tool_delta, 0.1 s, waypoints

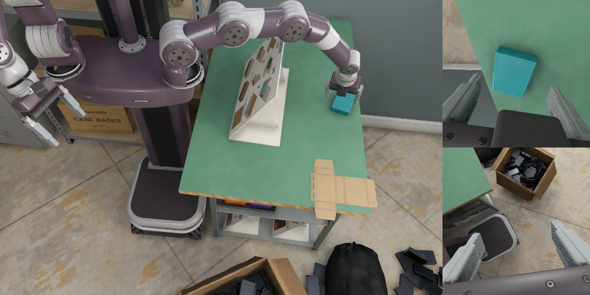R -409 669 527, 39 90 -19, -42 -1 -91, 94. L 437 958 881, 21 95 23, -91 10 41, 94. Base. Camera 1035, -2 83 56, 100 2 0

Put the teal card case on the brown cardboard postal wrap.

R500500500 L491501508499497501500 B500500499
